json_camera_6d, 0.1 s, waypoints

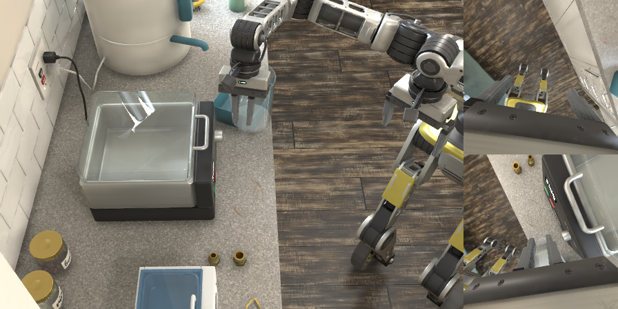R 25 -85 1331, -3 83 56, -98 -15 16, 22. L 370 -42 1157, 3 63 77, -71 -54 46, 110. Camera 1174, -3 -63 -77
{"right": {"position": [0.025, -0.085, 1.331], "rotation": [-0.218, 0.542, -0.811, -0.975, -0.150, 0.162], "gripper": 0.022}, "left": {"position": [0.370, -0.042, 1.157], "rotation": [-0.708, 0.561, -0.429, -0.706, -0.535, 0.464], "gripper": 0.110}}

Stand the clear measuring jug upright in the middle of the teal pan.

{"right": {"position": [0.002, -0.153, 1.382], "rotation": [-0.322, 0.522, -0.790, -0.945, -0.234, 0.230], "gripper": 0.000}, "left": {"position": [0.370, -0.042, 1.157], "rotation": [-0.708, 0.561, -0.429, -0.706, -0.535, 0.465], "gripper": 0.110}}
